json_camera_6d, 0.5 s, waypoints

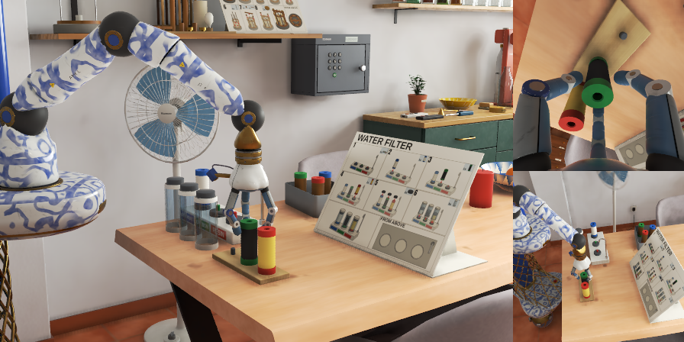R -17 127 1465, 1 98 20, 77 -13 62, 49, tips 0 -33 147, 28 16 147, -28 16 146. Base. Camera 519, 0 -98 -20
{"arm": {"position": [-0.017, 0.127, 1.465], "rotation": [-0.635, -0.147, 0.758, 0.772, -0.129, 0.622], "gripper": 0.049, "thumb": [0.000, -0.033, 0.147], "index": [0.028, 0.016, 0.147], "middle": [-0.028, 0.016, 0.146]}, "base": [0.000, 0.000, 0.000]}

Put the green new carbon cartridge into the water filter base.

{"arm": {"position": [-0.017, 0.126, 1.465], "rotation": [-0.642, -0.146, 0.753, 0.767, -0.130, 0.629], "gripper": 0.035, "thumb": [0.000, -0.024, 0.147], "index": [0.022, 0.013, 0.147], "middle": [-0.021, 0.012, 0.147]}, "base": [0.000, 0.000, 0.000]}
